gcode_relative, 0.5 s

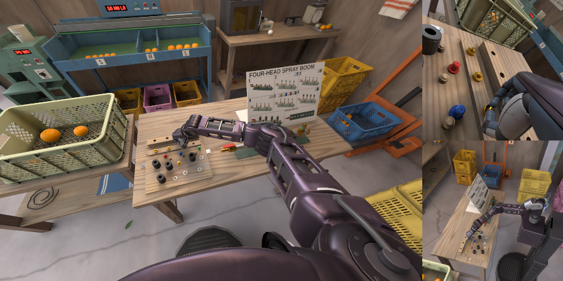R 544 65 19, 0 0 -100, 66 75 0, 0, tips 15 29 90, 15 47 91, 5 37 56, -8 34 51, -17 33 46. Base. Head -9 52. Camera 126 -13 567, 61 -10 -79, -16 -99 0

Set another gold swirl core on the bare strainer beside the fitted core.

G91 G1 X-3.8 Y-34.7 Z46.1 A0.0 B0.0 C0.0 S0.0
M100 (index) -0.1 -1.7 0.2
M100 (ring) 0.1 1.0 -1.2
M100 (little) -0.3 0.9 -0.5
